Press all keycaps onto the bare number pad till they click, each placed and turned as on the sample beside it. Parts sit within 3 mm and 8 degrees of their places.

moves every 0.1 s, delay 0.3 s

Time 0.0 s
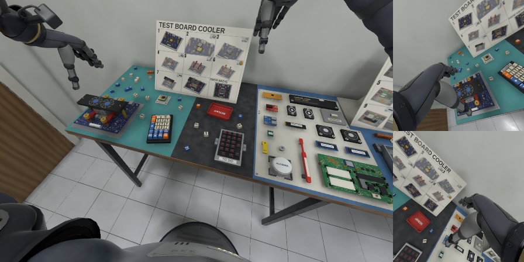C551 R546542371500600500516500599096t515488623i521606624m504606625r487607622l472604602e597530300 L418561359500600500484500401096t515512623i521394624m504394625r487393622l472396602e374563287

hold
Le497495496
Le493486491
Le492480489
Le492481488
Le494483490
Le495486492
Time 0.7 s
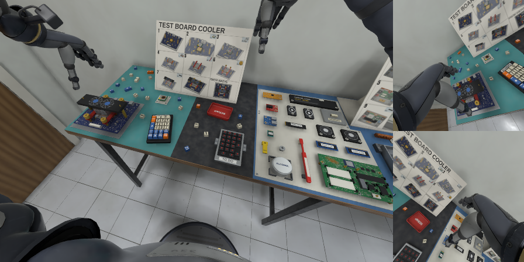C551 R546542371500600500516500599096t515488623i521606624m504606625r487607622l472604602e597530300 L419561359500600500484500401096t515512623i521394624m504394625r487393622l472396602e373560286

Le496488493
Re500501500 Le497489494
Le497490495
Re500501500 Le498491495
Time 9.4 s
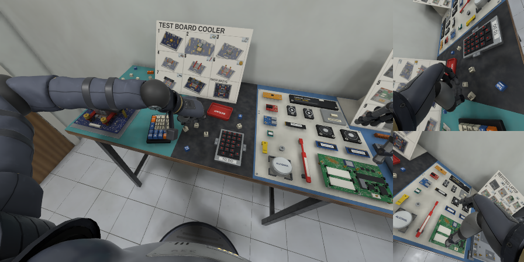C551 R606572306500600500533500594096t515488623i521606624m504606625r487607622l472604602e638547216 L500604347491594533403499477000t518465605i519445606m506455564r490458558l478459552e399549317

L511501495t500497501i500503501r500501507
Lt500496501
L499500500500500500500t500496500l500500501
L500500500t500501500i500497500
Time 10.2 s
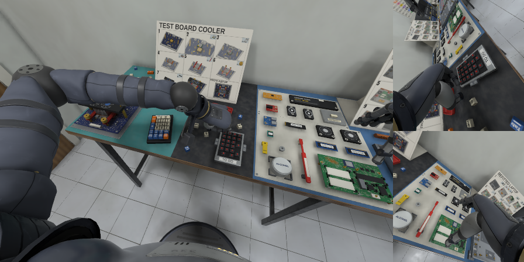C551 R606573306500600500533500594096t515488623i521606624m504606625r487607622l472604602e638547215 L520605339502594534400500508000t518461607i519446608m506457574r490460566l479461560e416549326

hold
hold
hold
hold
hold
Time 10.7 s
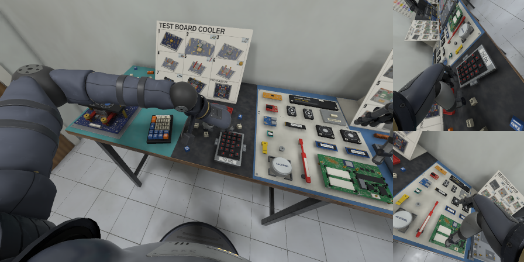C551 R606573306500600500533500594096t515488623i521606624m504606625r487607622l472604602e638547215 L519605339502594534400500508012t518472607i518434608m506456574r490460566l479461560e415549326

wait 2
L493498503499499499500
L483497507496497499500
L470497514487495500500
L461499519479493501500
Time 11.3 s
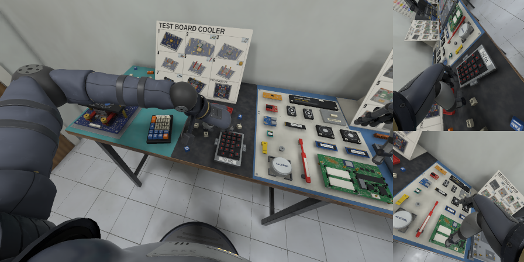C551 R606573306500600500533500594096t515488623i521606624m504606625r487607622l472604602e638547215 L519605339503594534400500508012t518472607i518434608m506456574r490460566l479461560e415549326

L458503520478492500500
L460508518482493499500
L469510513489495500500
L481509508496496500500
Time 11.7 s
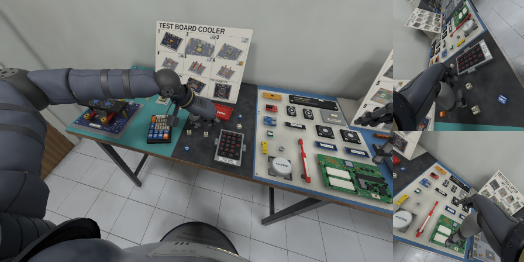C551 R606573306500600500533500594096t515488623i521606624m504606625r487607622l472604602e638547216 L506605345500599513400500499012t518472607i518434608m506456574r490460566l479461560e406549321

L491506504
hold
hold
hold
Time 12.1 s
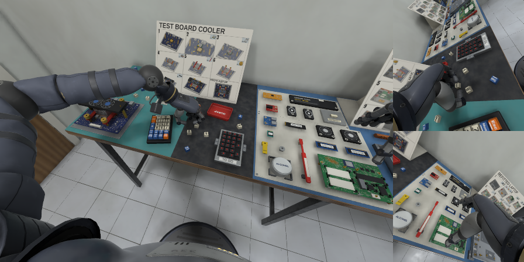C551 R606573306500600500533500594096t515488623i521606624m504606625r487607622l472604602e638547215 L494609349501600500400501492012t518472607i518434608m506456574r490460566l479461560e399553317

hold
L500508497
L501516495500501501500e502504501
L500521495e502505501
L500520497501501500500t500496500i500505500e501507500
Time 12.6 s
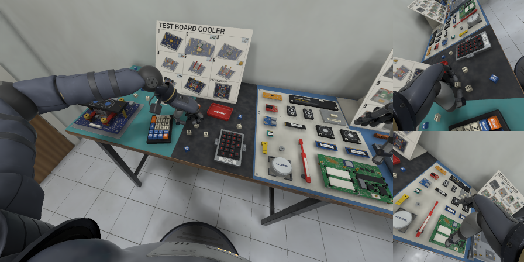C551 R606573306500600500533500594096t515488623i521606624m504606625r487607622l472604602e638547215 L494609350501600500400501492012t518472607i518434608m506456574r490460566l479461560e398553316

L500516498500501500500t500495500e501508500
L500510500i500506500e500503500
Li501506500
Li501503500
